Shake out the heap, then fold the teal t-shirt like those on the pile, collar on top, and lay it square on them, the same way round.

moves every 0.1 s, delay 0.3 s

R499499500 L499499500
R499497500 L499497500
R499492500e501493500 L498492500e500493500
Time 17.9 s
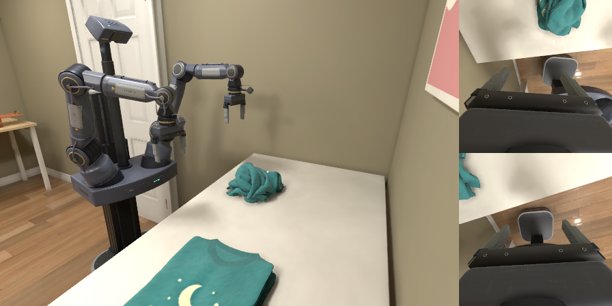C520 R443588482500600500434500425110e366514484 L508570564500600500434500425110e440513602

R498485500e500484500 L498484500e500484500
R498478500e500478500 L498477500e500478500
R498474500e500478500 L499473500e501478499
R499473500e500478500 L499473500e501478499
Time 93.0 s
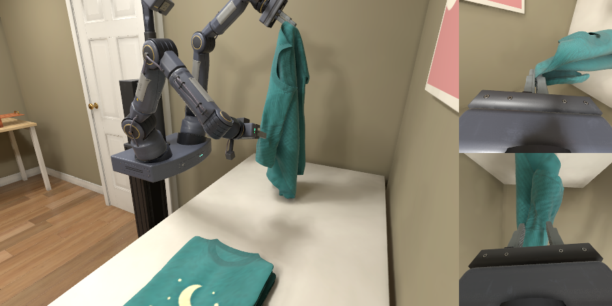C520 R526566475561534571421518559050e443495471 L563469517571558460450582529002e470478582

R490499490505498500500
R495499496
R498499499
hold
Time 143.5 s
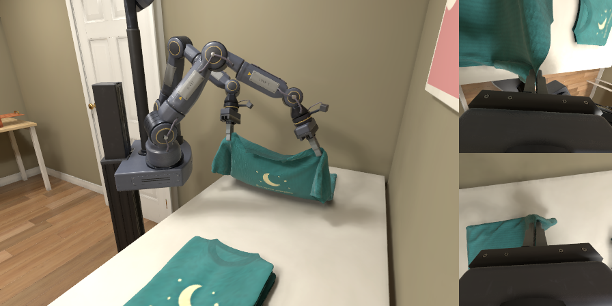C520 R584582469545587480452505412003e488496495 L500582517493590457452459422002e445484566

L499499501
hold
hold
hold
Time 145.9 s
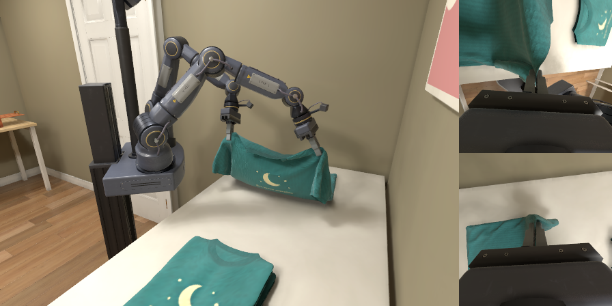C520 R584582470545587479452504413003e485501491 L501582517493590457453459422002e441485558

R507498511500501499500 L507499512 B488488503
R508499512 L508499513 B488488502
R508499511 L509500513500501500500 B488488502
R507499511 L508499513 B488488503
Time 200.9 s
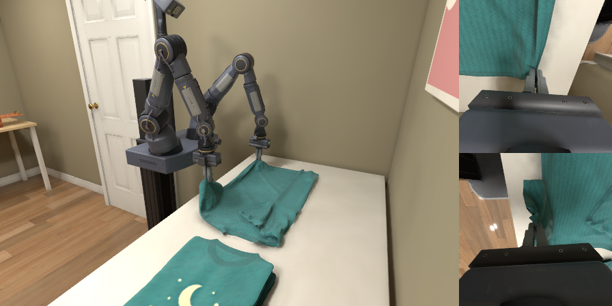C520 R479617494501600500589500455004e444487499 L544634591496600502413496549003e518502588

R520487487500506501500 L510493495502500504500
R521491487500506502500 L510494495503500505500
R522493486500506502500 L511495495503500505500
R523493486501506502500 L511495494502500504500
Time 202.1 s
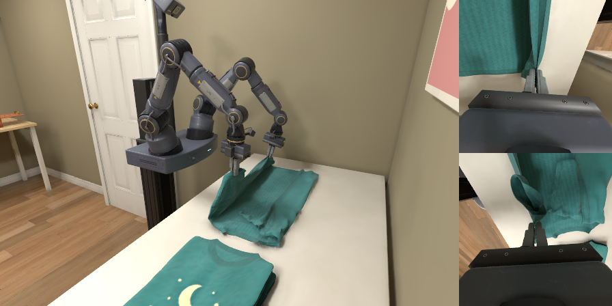C520 R507605476494600503575506434004e456495495 L558627583478597512416475548003e520511579

R523520487500506502500 L511507494503500505500
R521522488501506502500 L510507495502500505500
R518523489501506502500 L509508496502500505500
R517522491501506502500 L508508496503500505500
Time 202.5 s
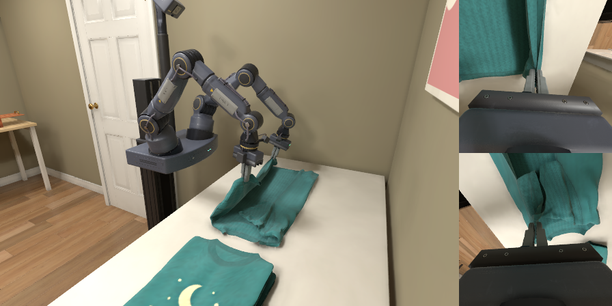C520 R516609471490599505569510428004e465503493 L562629581472595516418468547003e524517576

R515523492500505502500 L507509497503500504500
R513524493501505502500 L506509497502500503500
R512526493501505501500 L506511498501500503500
R512527493501505501500 L505512497501500503500
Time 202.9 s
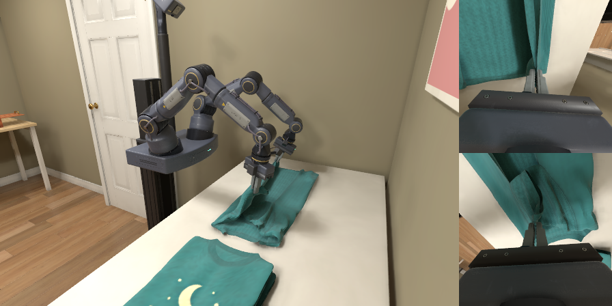C520 R525619466487599507562514423004e474516490 L567632579465592520420460545003e529526575

R510526494501505501500 L505512498502500503500
R508523495501505501500 L504510498502500503500
R506517497501505501500 L502507499501500503500
R504512498501505501500 L500504500501500503500
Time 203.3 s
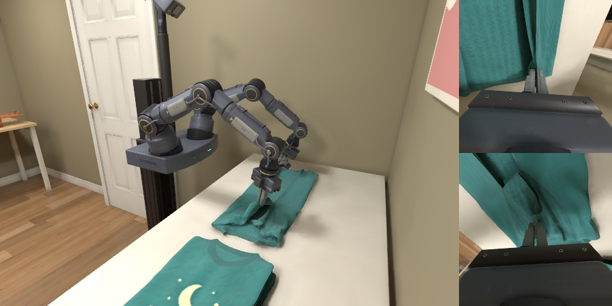C520 R531631462485598510555517418004e482532487 L570637577460589522423454544003e533537575

L500501500
R499501500
hold
L499500501
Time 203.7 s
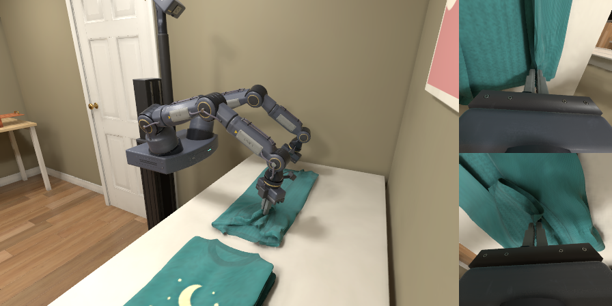C520 R534638461484598513550519415004e484539486 L571640576457587524425450543003e535541575

hold
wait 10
R499497500500501501520 L499496500501500500521
R499496499 L500494499500500499500
R501496494498501498500 L507495496499500497500
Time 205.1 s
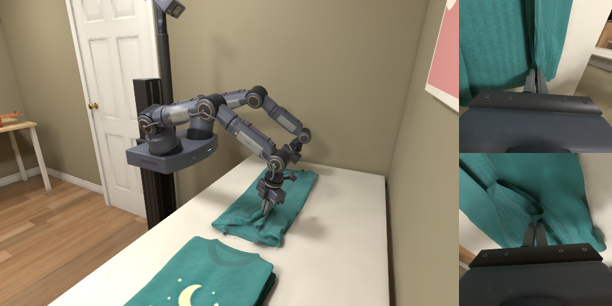C520 R534638461484598513549519415004e484540486 L571641577456587524425450543003e535542575

R503497488496502495500 L515499492497500495500
R506497485495502494500 L520501489497500494500
R507497486496503495507 L520501489497499494504
R507493490496506496500 L516497491497497492500
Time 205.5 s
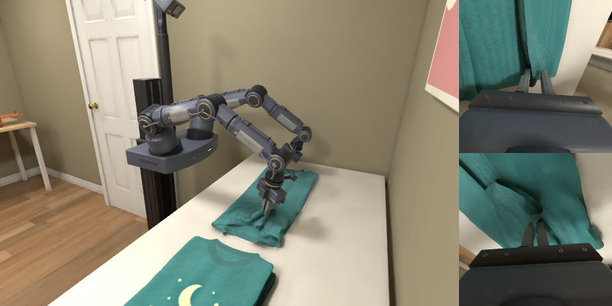C520 R535637458487599510548515414021e483539485 L574639575460588523423453544024e535542575

R505489496496509496504 L511492494497494491504e494489497
R504483500496510496500 L506484495497493490500
R503478500496510496504 L505479496497492490504
R502475500497510497500 L504476497497492490500
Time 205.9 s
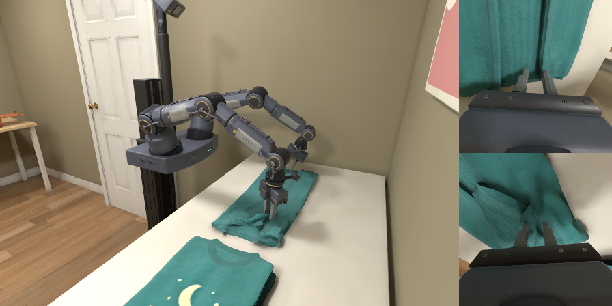C520 R537636453493600506543508410032e483538485 L581639571467593519418462543032e536543576

R501475501497510497500 L503475498498492491500
R501475502498512498500 L501475498499489493500
R501474503499515499503 L499474498499486494500
R500474505500516500500 L497473498499484495500
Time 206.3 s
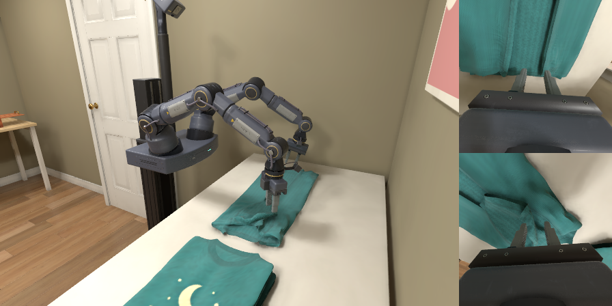C520 R539627453498600501530502404036e481530487 L583630569479597511409476534036e531532575

R500473507500516500500e501488512 L496471497499483495504
R500472508500516500500 L496470497500483495500
R501472510500515500500 L495469497500484496505e483481497
R500470512500515500500 L493467497499484496500e481480497
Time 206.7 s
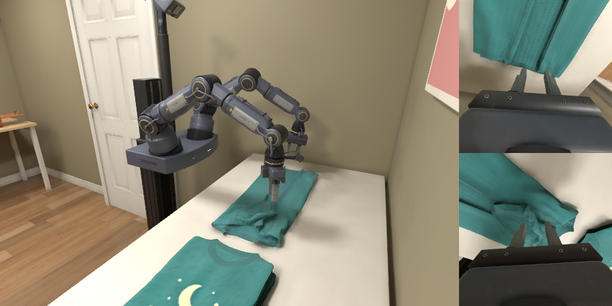C520 R539615455500600500506500400039e479521492 L583618568486599506402486511036e524518576

R500469513500516500504 L492466497499484495506
R500468514500516500500 L491464497499483495500
R500467515500515500505 L489463497500484495500
R499466517501515501500 L488461497500484496500
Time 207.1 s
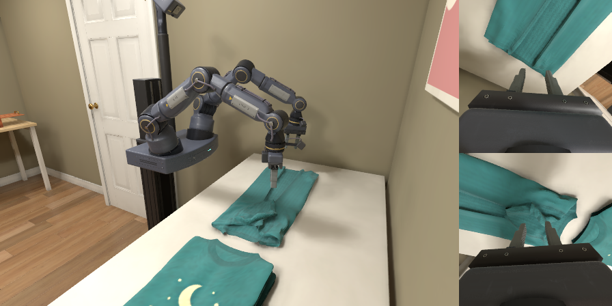C520 R540602459500600500483500402039e477514497 L581604566492600502401493487042e516509575

R499467516501515501500 L488463497500485496500
R499479510500509500500 L492477499499490497500
hold
R499500501
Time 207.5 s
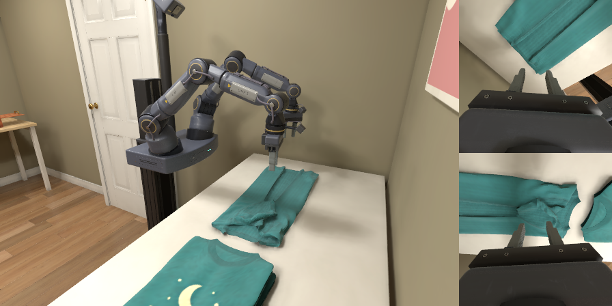C520 R540588466499600500461500408044e475507503 L576589565499600500407499464042e505499577

R500500501500500500500 L500500500
hold
hold
hold
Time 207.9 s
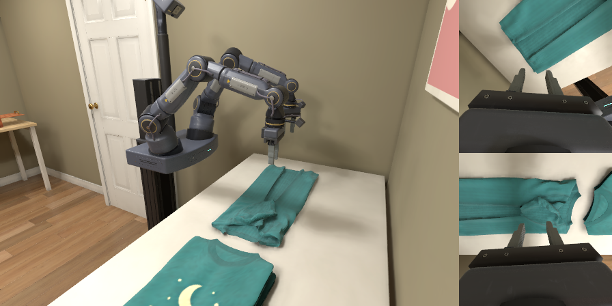C520 R540587467500600500458500409044e474506504 L576587565500600500408500461042e504498577

L498500500
L496503497501500501500
L493509492502499501500e503505494
L488517486503498502500e504505495
L482523481503498502500e504505497
L477527475503498502500e505506496
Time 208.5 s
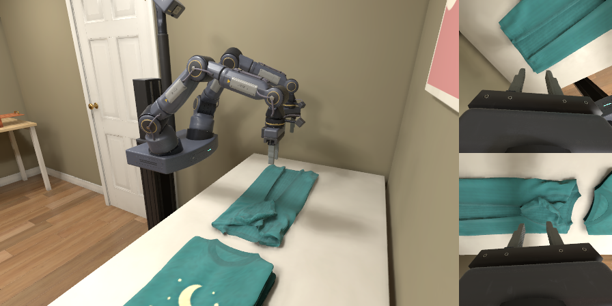C520 R540587467500600500458500409044e474506504 L575587564499600500408500461042e504498577

L472530470503498501500e505507496
L467531465503499501500e506507495
L462532461502499501500e507508495
L459529458e507508495
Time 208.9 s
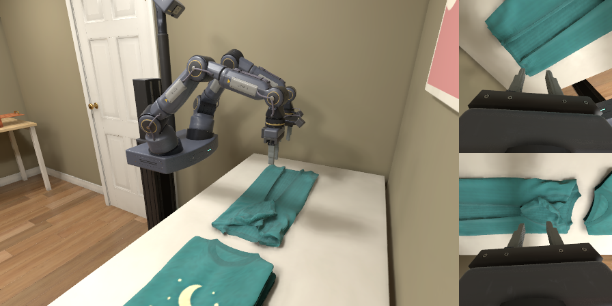C520 R540587467500600500458500409044e474506504 L568597556497600505409499459042e505500575

L457526459498500500500e506509496
L454522458497500500500e506508496
L455516460496500500500e506508496
L457512463495500501500e505507497
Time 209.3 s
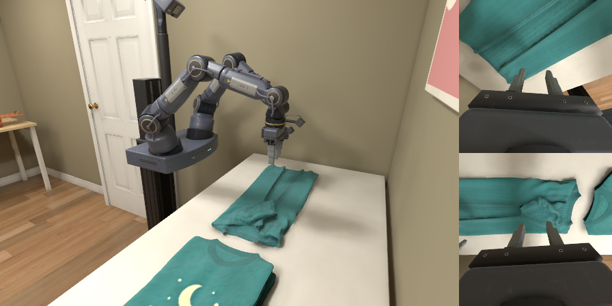C520 R540587467500600500458500409044e474506504 L553610540495600508410499457042e507503573

L462508469494500501500e505506498
L470504476495500501500e504504499
L478502484496500501500e504504499
L487501492
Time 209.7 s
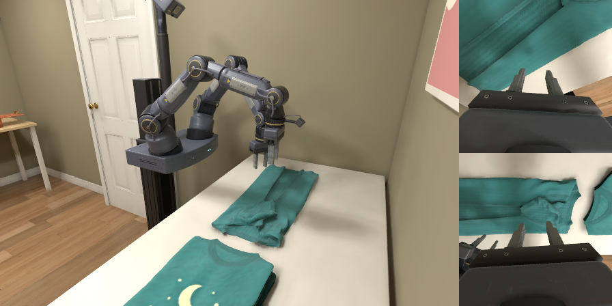C520 R540587467500600500458500409044e474506504 L534618523495600503409497458042e508506571

hold
L499499500
hold
hold
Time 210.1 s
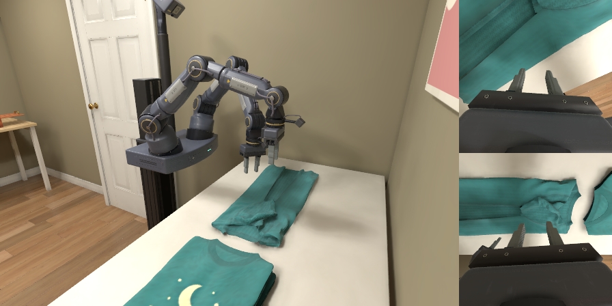C520 R540587467500600500458500409044e474506504 L524619515494600498409494458042e509507571

hold
hold
L500499502
hold
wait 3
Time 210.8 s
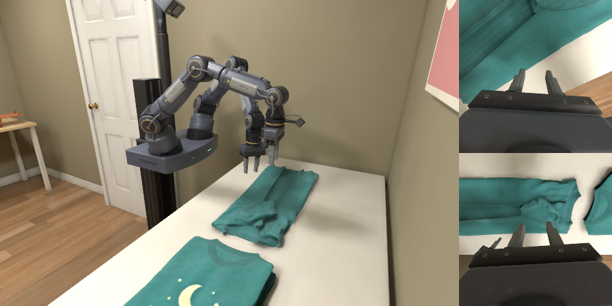C520 R540587467500600500458500409044e474506504 L525619516494600497409493458042e509506571

R499502501500501500500
R499509502500504502500e504507496
R498517503499508504500e505511490
R498525504499512505500e506515486
R499530504498515504500e506517483
R500534505497517504500e506521481
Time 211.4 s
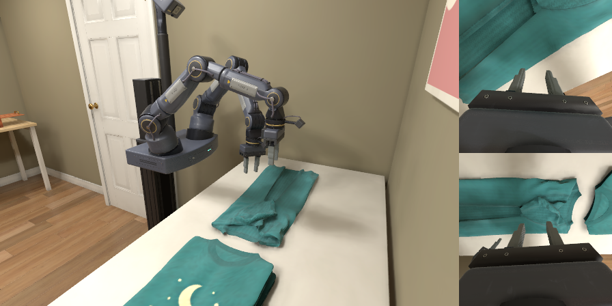C520 R540588467499600500456500410044e475507503 L525619516494600497409493458042e509506571

R501534507497519503500e505523479
R502533507497520502500e504525478
R504530506497520500500e503525477
R506525506498519498500e501524479
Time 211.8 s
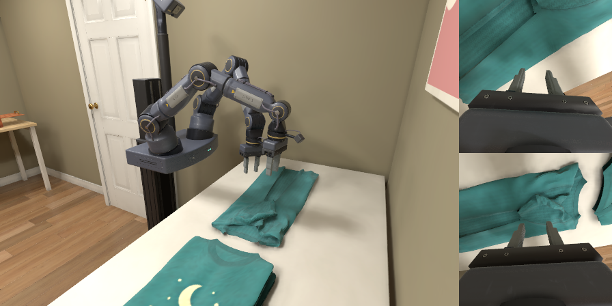C520 R540601468492600498439494421044e477513496 L525619516494600497409493458042e509506571

R507521505498518497500e500523481
R506515504498516497500e499519485
R505510503499512497500e499514489
R503506502500508498500e500510493
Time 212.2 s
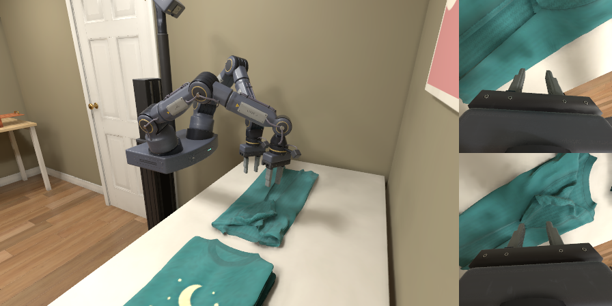C520 R543615471491600497417491444044e477525485 L525619516494600497409493458042e509507571

Re500506496
hold
hold
hold
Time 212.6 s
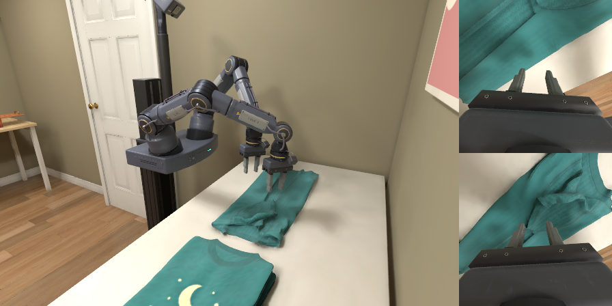C520 R545619472493600497409493458044e477529482 L525619516494600497409493458042e509506571

hold
B501500504
B504500515
B507500529
B510501542
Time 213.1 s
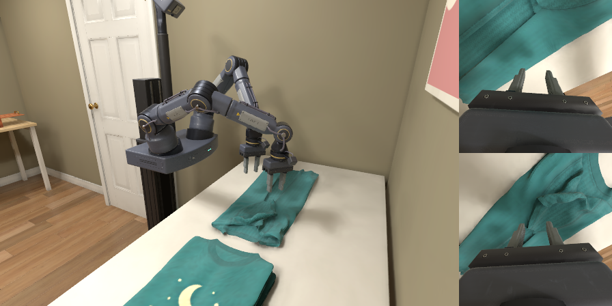C520 R545619472493600497410493458044e477529482 L525619516494600498410493458042e509506571

B513501553
B515502564
B516502570
B518502577
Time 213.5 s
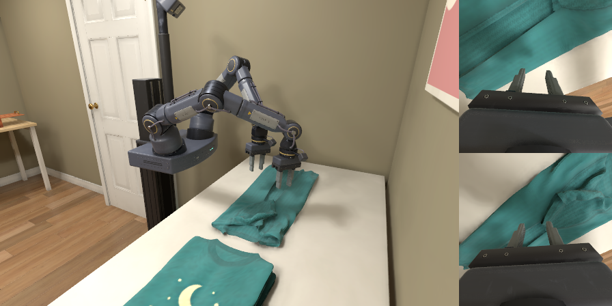C520 R557619482494600497414493450044e486529485 L533619523494600497414493450042e512507576

B519502579
B519502579
B517502573
B516501569
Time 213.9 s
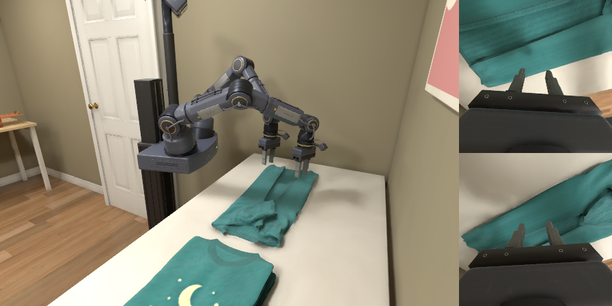C520 R585619513495600496428493431044e518529500 L552619548495600496428493431042e519506595

B514501560
B512501549
B509501538
B506500526
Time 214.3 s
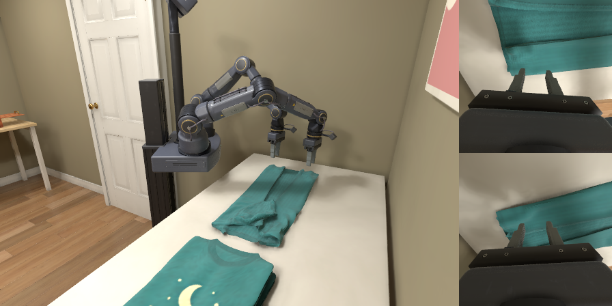C520 R603619543495600494444493418044e539529517 L563619571496600495444493418042e521506611

B502500512
hold
hold
hold
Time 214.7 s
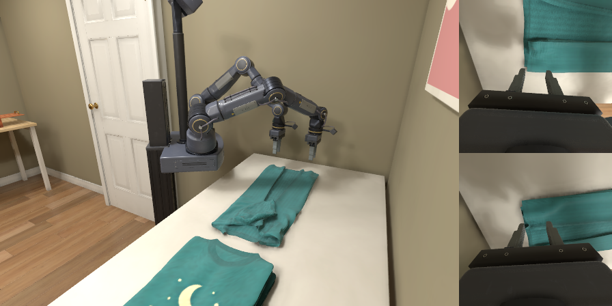C520 R608619557496600494450493413044e546529525 L566619581496600494450493413042e521506617

hold
hold
hold
R500514503500500500503 L499514502500500500504
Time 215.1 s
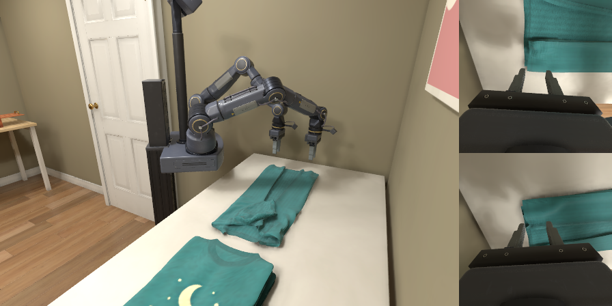C520 R608619556496600494450493414044e546529525 L566619581496600494450493413042e521506617

R501529506500500500505 L500529504500500500507
R502536507 L501535505
R502531507500500499507 L501531504500500500509
R501526506 L499526503
R500522505500499499503 L499523503499499499500
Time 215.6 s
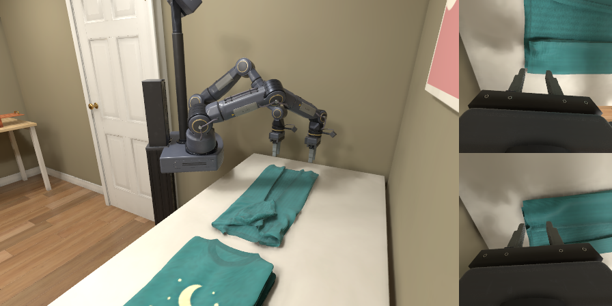C520 R608627558496600494450493414044e549536528 L566627582496600494450493413049e525512615

R500517503 L500518502
R500514502 L499515501
R500511501 L499511500
R499508500 L500508500500500500503
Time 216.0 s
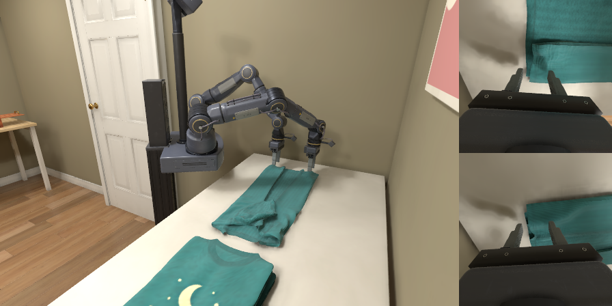C520 R609637560496600494451493413054e550541530 L566637583496600494451493413052e528517615

R499506500 L499506501
R499504500 L499504501
hold
hold
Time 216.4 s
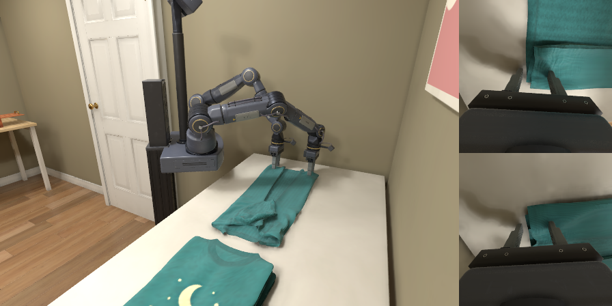C520 R609643560497600494451493413054e551545531 L567643583496600494451493413052e531521614

hold
hold
hold
R499500500500500500489 L499501500500500500488
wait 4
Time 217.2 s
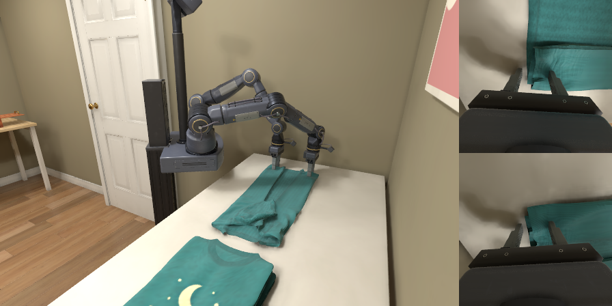C520 R609644560496600494451493413054e551546532 L567643583496600493451492413055e531522614

hold
R499500500500500500490 L498500500501500500490
R498500498 L497500499
R497500497500500499490 L497501498501500499490
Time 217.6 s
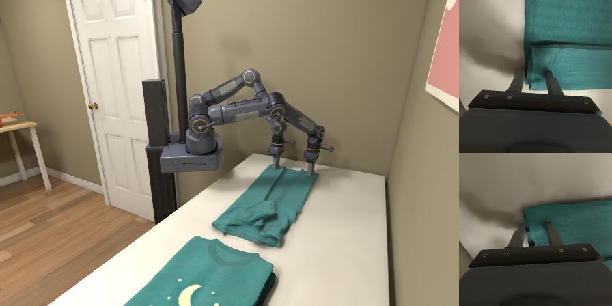C520 R609644560496600494451493413043e551546532 L567643583496600493451492413043e531522614

R496500496500500499490 L496501496500500499490
R496500497501500500490 L496501497500500500490
R497500496500500500490 L496501496500500500490
R497500497500500500493 L497502497500500500493
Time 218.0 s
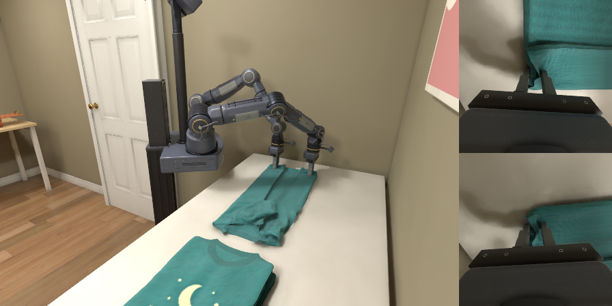C520 R609643559497600494451493413023e551544531 L566643582497600494451493413023e530521613

R497500496500500500493 L496501496500501500493
R497501496 L496501496500501500495
R497501496 L496502495
R497501496 L496502497
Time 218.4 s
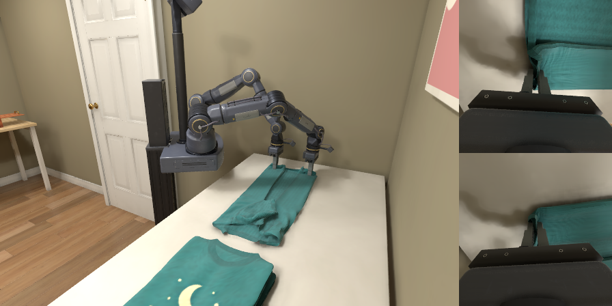C520 R608643558497600494451493413007e551544530 L565643580497600493451493413009e530521612

hold
hold
hold
hold
